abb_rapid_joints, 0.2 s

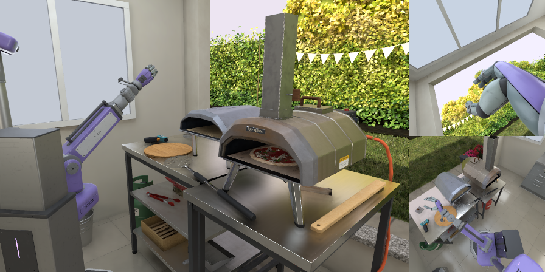R joints 33 128 5 85 3 -25, 537 -288 526, 96 -6 27, -23 -71 66, 43, tips 15 18 122, 21 76 123, 4 76 123, -12 79 120, -28 79 107. Torso joints 491. Camera -1055 -758 503, 97 8 -23, 8 -100 0
MoveAbsJ [32.7,127.7,4.9,84.9,3.4,-25.1], vmax, fine, tool0;
g_MoveTo 43.0;
Set_thumb [15.3,17.9,122.0];
Set_index [21.2,75.6,123.1];
Set_middle [4.0,76.2,122.8];
Set_ring [-12.4,78.8,119.8];
Set_little [-27.8,79.5,106.9];
Set_torso [491.4];

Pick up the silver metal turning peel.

MoveAbsJ [39.1,129.0,5.4,74.0,-6.3,-18.5], vmax, fine, tool0;
g_MoveTo 44.5;
Set_thumb [15.2,18.0,122.0];
Set_index [21.2,77.0,123.0];
Set_middle [4.0,77.3,123.0];
Set_ring [-12.5,78.6,119.8];
Set_little [-27.8,79.4,107.2];
